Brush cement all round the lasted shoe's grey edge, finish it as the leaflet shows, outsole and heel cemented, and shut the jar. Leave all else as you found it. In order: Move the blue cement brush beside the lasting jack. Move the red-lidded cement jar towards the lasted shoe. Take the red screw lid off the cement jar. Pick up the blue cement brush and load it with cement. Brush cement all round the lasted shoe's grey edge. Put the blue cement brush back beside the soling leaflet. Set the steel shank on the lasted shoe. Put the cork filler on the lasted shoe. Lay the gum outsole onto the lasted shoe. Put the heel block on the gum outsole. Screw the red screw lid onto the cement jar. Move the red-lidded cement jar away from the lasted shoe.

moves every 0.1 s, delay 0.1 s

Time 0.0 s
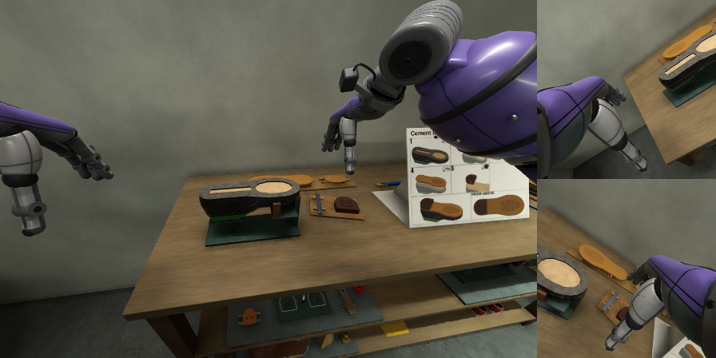C531 R538541348500600500488500599096t515488623i521606624m504606625r487607622e598531290 L432536304500600500512500401096t515512623i521394624m504394625r487393622e379521241

hold
Lm500502500
Li498500500m500519499r500511501
Li496500500m500544485r500542494
Li495500500m501556462r502564467
Lm502543456r503553448
Li498500500m502519468r503525455
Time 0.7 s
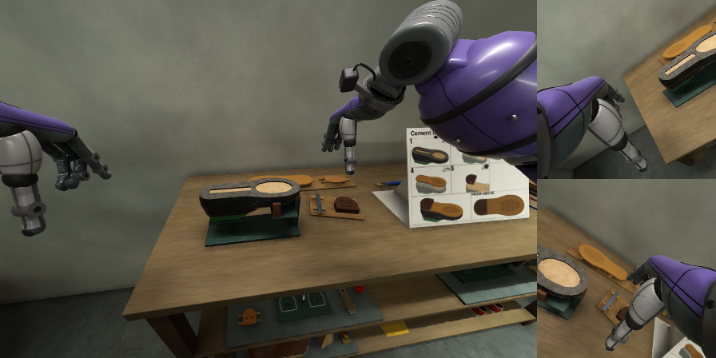C531 R538542348500600500488500599096t515488623i521606624m504606625r487607622e598531290 L432536304500600500512500401077t515512623i517395624m505446601r488448604e379521241

Lr501503475
Lm501501494r500500491
Li500501500m500500495r500500496
L498499500501502501500t500494501i500506501
L495499501502506502500t500489501i500511501
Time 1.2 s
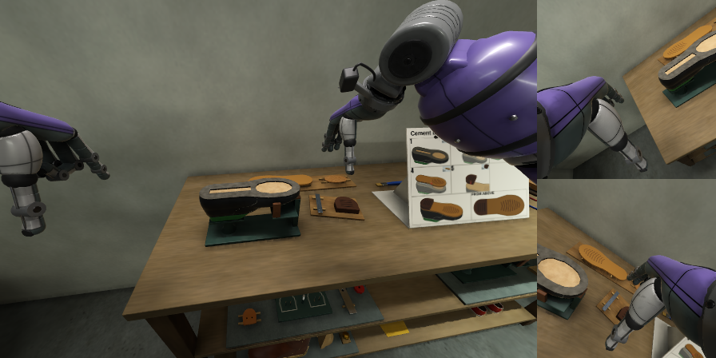C531 R538542348500600500488500599096t515488623i521606624m504606625r487607622e598531290 L432536304500600500512500401071t515512623i516396624m506456576r490460567e379521241

L487497502503513504500t500488501i499514501
L479495503505521506500t500487500i500514500
L472493503507529508500t500487500i500513500
L468493504509533510500t500487500i500512500
L464492504510536511500t500486500i500513500
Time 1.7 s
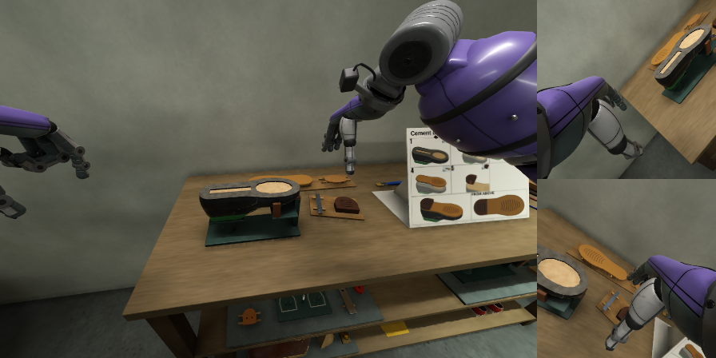C531 R538541348500600500488500599096t515488623i521606624m504606625r487607622e598531290 L422533306491599510476508403042t515493624i515416625m506456574r490460566e376524232

L462492505510539511500t500488500i500511500
L462492505510538511500t500491500i500505500
L464492505510537511500t500502500
L465493504509536511500t501490498i501513497m500500498r500500498
L465493505509535512500t500499500i500502500m500501500r500500499
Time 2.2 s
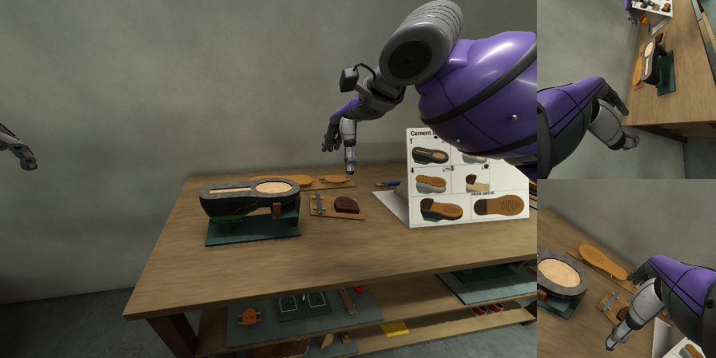C531 R538541348500600500488500599096t515488623i521606624m504606625r487607622e598531290 L403529309488593535419512442024t515481624i515427625m506456574r490460566e375528222

L467493505509533511500t500491499i500508499m500500499
L469494504508531510500t501479495i502517495m500500498r500499498e503494521
L475496503506525508500t499501501i499496501m500499501r500500501e504492519
L485497503504516506500
L492499501502508504500m500500502
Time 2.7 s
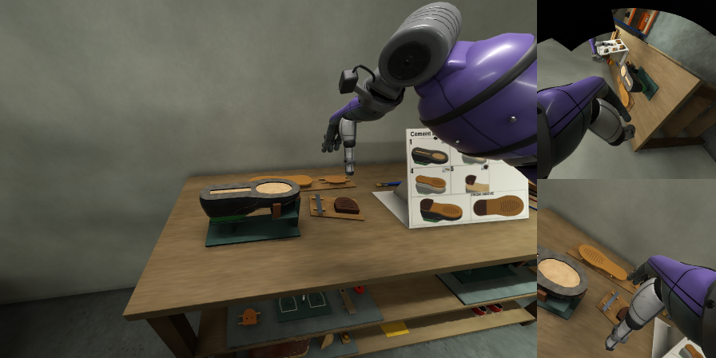C531 R538542348500600500488500599096t515488623i521606624m504606625r487607622e598531290 L388526312498585552400503492005t515468623i516439624m506456573r490460565e376526230

hold
L499500500
hold
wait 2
B500500499
B503498495
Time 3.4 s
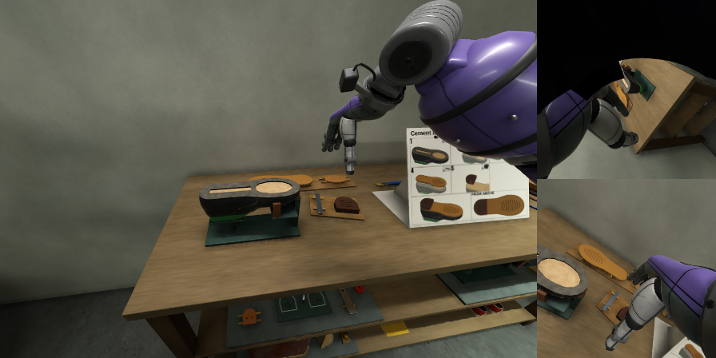C531 R538542348500600500488500599096t515488623i521606624m504606625r487607622e598531290 L387525312498585553400500496020t514477625i515429626m506456574r490460566e376526232

B507495486
B512492476
B517489466
B521486457
B524483449
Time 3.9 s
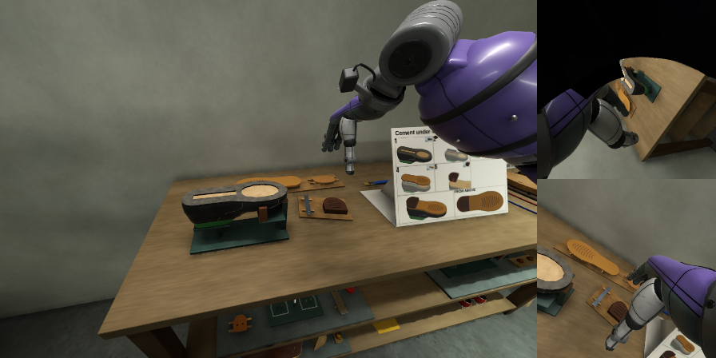C531 R539541348500600500488500599096t515488623i521606624m504606625r487607622e598531290 L387525312498585553400500496020t514477625i515429626m506456574r490460566e376526233

B528480440
B532477435
B534475429
B536473424
B538472420
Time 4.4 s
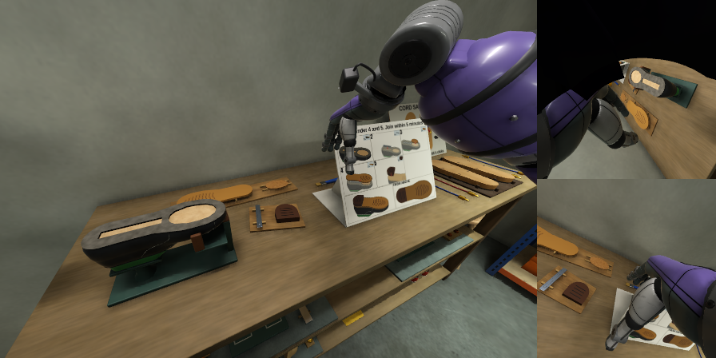C531 R539541348500600500488500599096t515488623i521606624m504606625r487607622e598531290 L387525312498585553400500496020t514477625i515429626m506456574r490460566e376526232

B539472419
B539471417
B539470416
B538471418
B539471417
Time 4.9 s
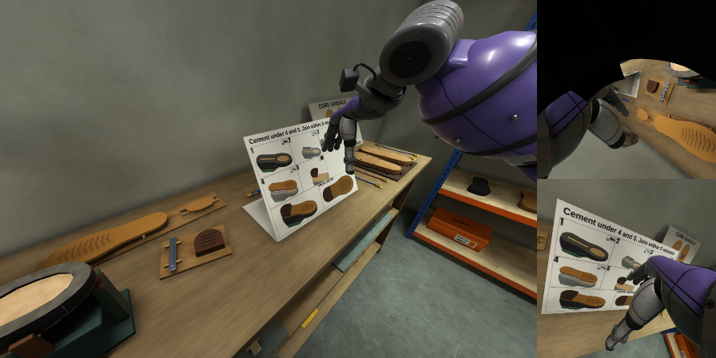C531 R539542348500600500488500599096t515488623i521606624m504606625r487607622e598531290 L387525312498585553400500496020t514477625i515429626m506456574r490460566e376526232

B537473422
B535475428
B532476432
B529478438
B526481445
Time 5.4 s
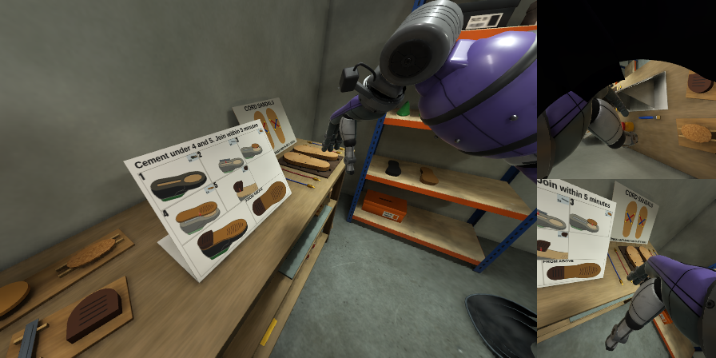C531 R538542348500600500488500599096t515488623i521606624m504606625r487607622e598531290 L387525312498585553400500496020t514477625i515429626m506456574r490460566e376526232

B523484452
B519488461
B514491472
B510494481
B505497490
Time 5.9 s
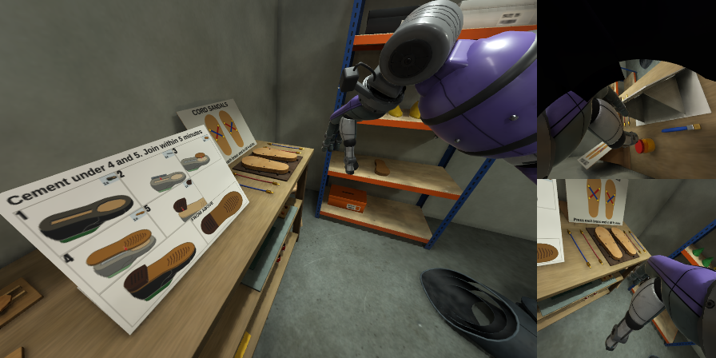C531 R538542348500600500488500599096t515488623i521606624m504606625r487607622e598531290 L387525312498585553400500496020t514477625i515429626m506456574r490460566e376526232

hold
hold
hold
hold
hold
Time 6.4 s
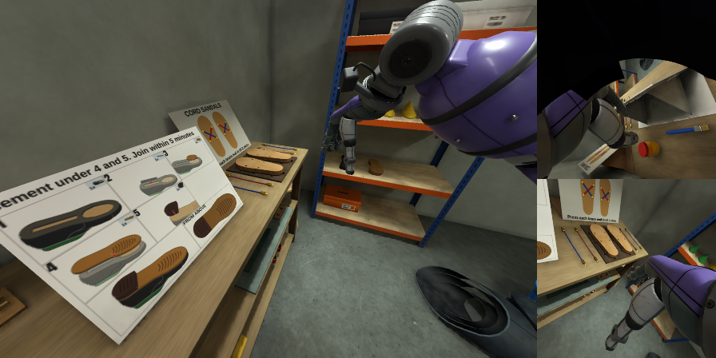C531 R539541348500600500488500599096t515488623i521606624m504606625r487607622e598531290 L387525312498585553400500496020t514477625i515429626m506456574r490460566e376526233

hold
hold
L496505501
L491513504500501500500
L487526507
L486539510500503500500
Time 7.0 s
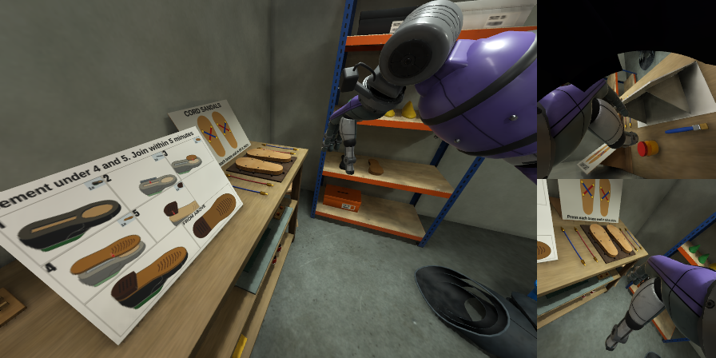C531 R538541348500600500488500599096t515488623i521606624m504606625r487607622e598531290 L385527313498585553400500496020t514477625i515429626m506456574r490460566e376526232

L489553514500505500500
L494563517500507500500
L500564520500509500500
L506557522500511500500e504510521
L511553524500514501500
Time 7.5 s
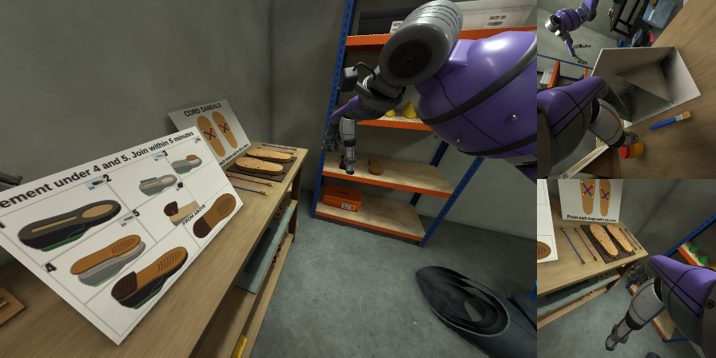C531 R538541348500600500488500599096t515488623i521606624m504606625r487607622e598531290 L381555320504585553400501507020t514477625i515429626m506456574r490460566e376533234

L514549525500515501500
L515547522500514500500
L515546518500513500500
L512538512500509501500
L511531507500507501500
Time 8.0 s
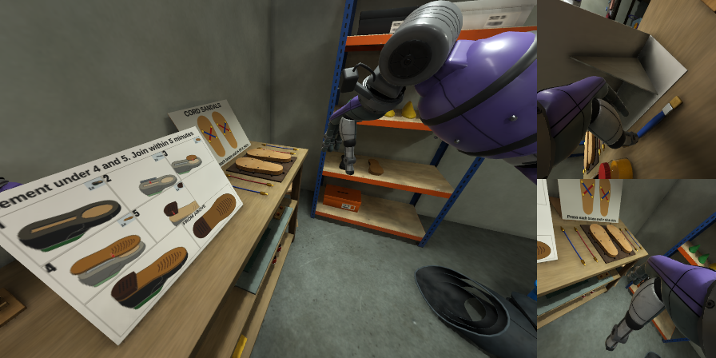C531 R538542348500600500488500599096t515488623i521606624m504606625r487607622e598531290 L388581332517585550405501531020t514477625i515429626m506456574r490460566e382540251

L507521503
L504513501500502500500
L502506501
hold
hold
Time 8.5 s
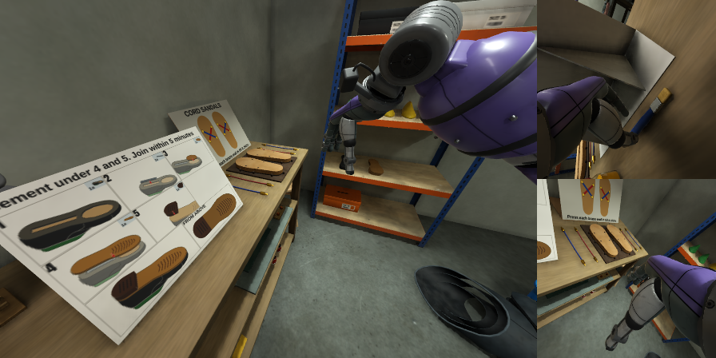C531 R538542348500600500488500599096t515488623i521606624m504606625r487607622e598531290 L392591334520585549408500538020t514477625i515429626m506456574r490460566e385545255

hold
L500501500
L500503500
L501505500500501500500
L501506500
L501506500
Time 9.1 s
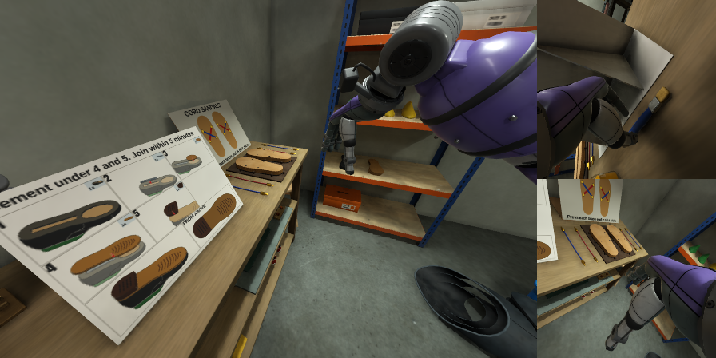C531 R538542348500600500488500599096t515488623i521606624m504606625r487607622e598531290 L392593334521585549408500539020t514477625i515429626m506456574r490460566e385545256

L501506500
L501506500
L501506500
L500506500
L500506500
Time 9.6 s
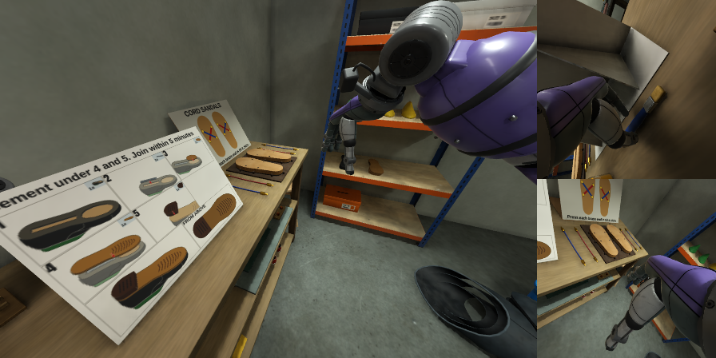C531 R538542348500600500488500599096t515488623i521606624m504606625r487607622e598531290 L393596334521585549408500539020t514477625i515429626m506456574r490460566e385547256

L500506500500501500500
L500506500
L500506500
L500505500
L500505500
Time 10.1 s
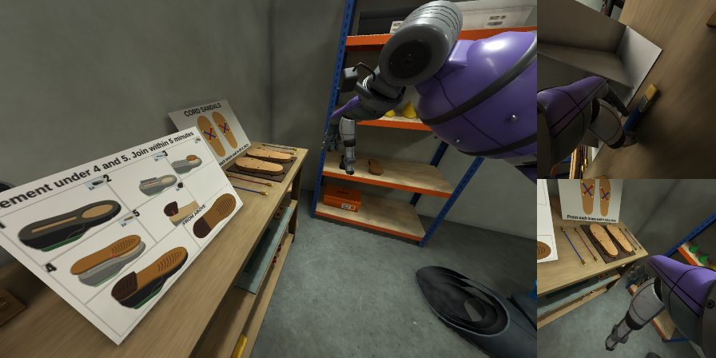C531 R538542348500600500488500599096t515488623i521606624m504606625r487607622e598531290 L393599334521585549408500540020t514477625i515429626m506456574r490460566e386548257

L500506500e500497499
L500506500e500497499
L500500500e500501501
Lt502501499e501504499
hold
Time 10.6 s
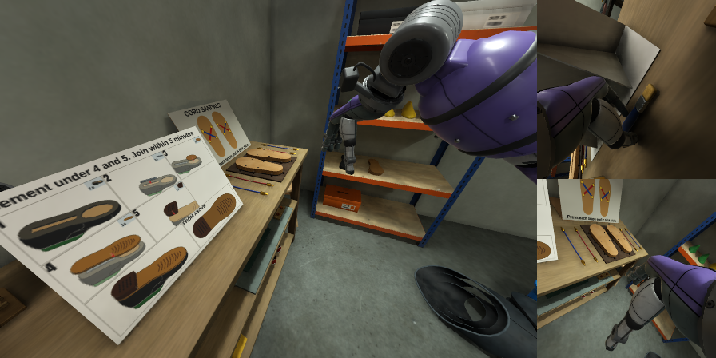C531 R538541348500600500488500599096t515488623i521606624m504606625r487607622e598531290 L393599334521585549408500539020t514477625i515429626m506456574r490460566e386548256

hold
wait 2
Lt500497501i500505500
Lt500496501i500506500
Li500506500
Lt500494500i500507500
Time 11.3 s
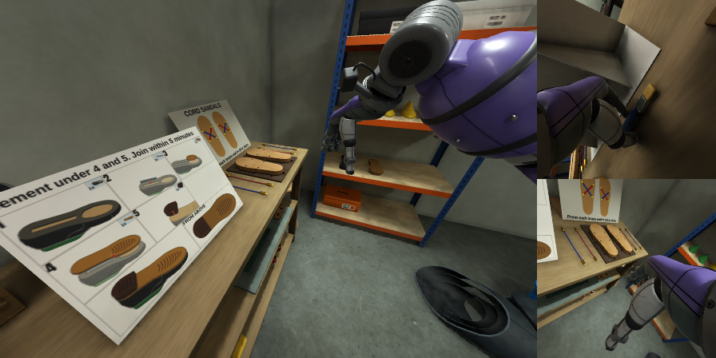C531 R538541348500600500488500599096t515488623i521606624m504606625r487607622e598531290 L393599334521585549408500540017t515476625i515433626m506457574r490460566e386548256

Lt501494500i501507500
Lt501494500i501507500
Lt500495500i501508500
Lt500494499i501508499
Lt500494500i501509499
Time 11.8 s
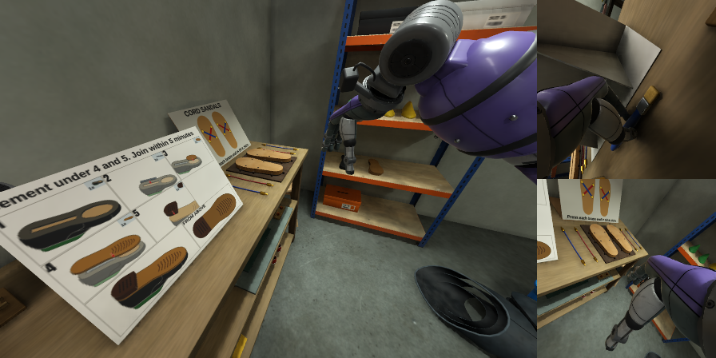C531 R538541348500600500488500599096t515488623i521606624m504606625r487607622e598531290 L393599334521585549408500540006t515469625i515440627m506457574r490460566e386548256

Lt500497499i501507498
Lt501490497i502514495m500500498r500500498
Lt502482493i504520491m500500497r500500497
Lt503478492i504522491m500500497
Lm500500497r500500497
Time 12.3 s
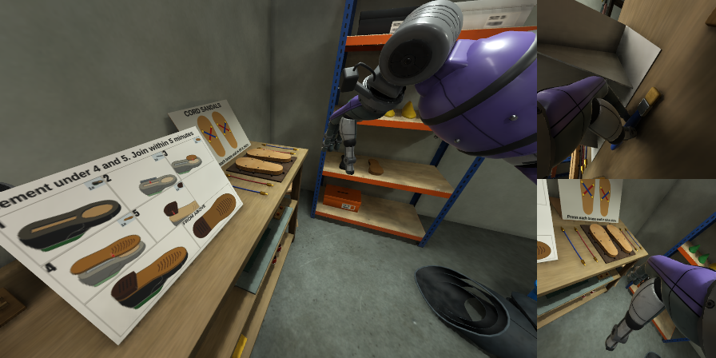C531 R538542348500600500488500599096t515488623i521606624m504606625r487607622e598531290 L393599334521585549408500540003t515468624i517443626m506456572r490460564e386548256

Li503522491m500500497r500500497
Lm500500497
Lm500500497r500500497
hold
Lm500500497r500499497
hold
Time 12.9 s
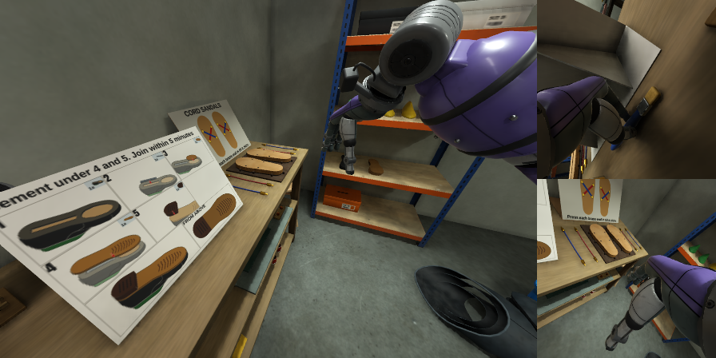C531 R538541348500600500488500599096t515488623i521606624m504606625r487607622e598531290 L393599334521585549408500540003t515467624i516443626m506456567r490460559e386548256

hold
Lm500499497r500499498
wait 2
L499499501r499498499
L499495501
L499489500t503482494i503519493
